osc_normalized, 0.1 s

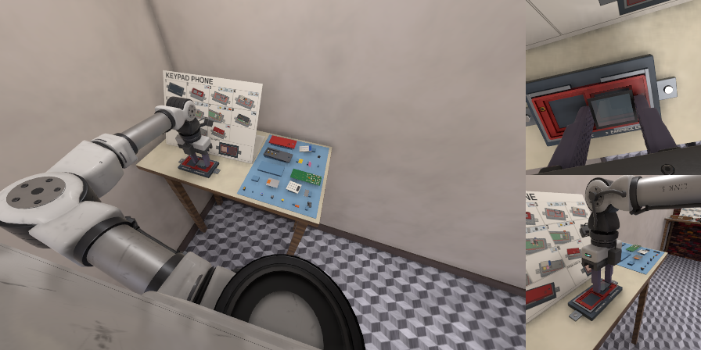R 647 383 34, 1 1 -100, -8 -100 -1, 44. Camera 244 20 530, 62 17 -77, 27 -96 0

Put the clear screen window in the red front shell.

[0.002, 0.000, -0.011, 0.000, 0.000, 0.000, 0.23]
